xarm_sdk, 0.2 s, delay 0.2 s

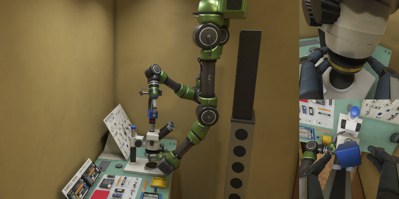R 377 77 1134, 3 -2 -100, 44 -90 3, 89, tips 0 -53 145, 12 53 147, -12 52 147. L 363 77 884, 77 -62 -16, -61 -78 10, 71, tips 0 46 145, 12 -52 146, -12 -32 145. Base. Camera -105 1579 1591, 31 -92 -23, -95 -32 3
right.set_servo_cartesian([377.2, 76.9, 1133.9, 178.0, -1.1, 26.4])
right.set_gripper_position(598)
right.move_thumb(0.0, -53.5, 145.4)
right.move_index(11.5, 52.8, 146.8)
right.move_middle(-11.5, 52.1, 146.7)
left.set_servo_cartesian([363.1, 77.1, 883.5, 147.3, -79.1, -5.7])
left.set_gripper_position(479)
left.move_thumb(0.0, 46.0, 145.1)
left.move_index(11.5, -52.3, 146.4)
left.move_middle(-11.5, -31.9, 145.4)
base.move(0.0, 0.0, 0.0)

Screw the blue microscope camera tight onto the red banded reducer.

right.set_servo_cartesian([377.2, 77.0, 1133.9, 178.0, -1.1, 26.4])
right.set_gripper_position(509)
right.move_thumb(0.0, -46.1, 145.4)
right.move_index(11.5, 45.8, 146.8)
right.move_middle(-11.5, 45.2, 146.7)
left.set_servo_cartesian([363.2, 77.1, 883.9, 148.6, -79.1, -6.9])
left.set_gripper_position(377)
left.move_thumb(0.0, 32.4, 144.6)
left.move_index(11.5, -29.1, 145.4)
left.move_middle(-11.5, -30.1, 145.6)
